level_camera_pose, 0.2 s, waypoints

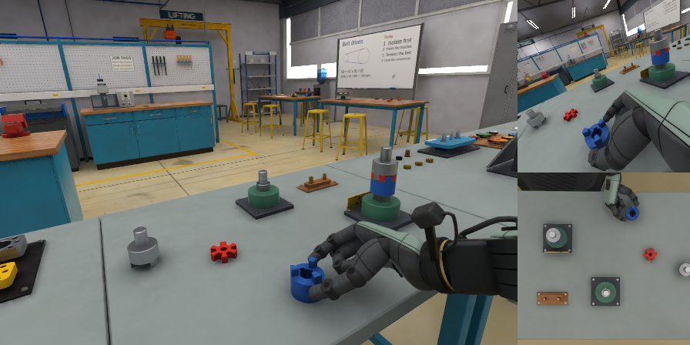R 85 299 382, -81 57 12, 14 0 99, 40, tips 20 15 149, 20 97 150, 8 52 90, -13 48 80. Camera 336, -1 31 95, 100 4 0
R521575346419557512514500599040t500500500i500500500m500500500r500500500

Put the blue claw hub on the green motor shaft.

R519577346419557511514500599034t500505500i500495500
